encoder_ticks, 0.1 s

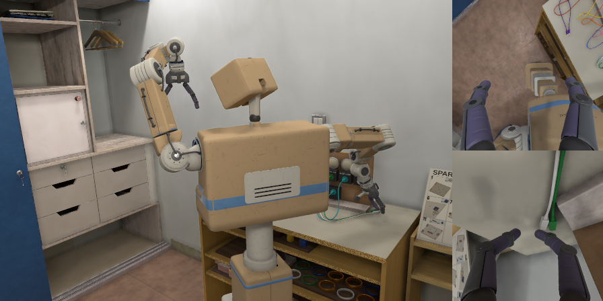R joints 49 85 -82 85 -60 -28 98, 208 -710 36, -7 -47 -88, 99 -14 0, 24, tips 0 -20 146, 0 20 146. L joints 161 13 -147 66 79 115 14, 333 197 588, 15 -1 -99, 0 -100 0, 126, tips 0 75 146, 0 -74 147. Torso joints 586. Base. Camera -1090 443 741, 93 -28 -23, -30 -95 -5
2601,3019,1110,3013,1371,1728,3163,24,0,-20,146,0,20,146,3883,2195,377,2803,2949,3357,2204,126,0,75,146,0,-74,147,586,0,0,2048

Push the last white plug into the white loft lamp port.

2621,3002,1127,2971,1346,1736,3137,23,0,-20,146,0,20,146,3883,2195,377,2803,2949,3357,2204,126,0,75,146,0,-74,147,586,0,0,2048
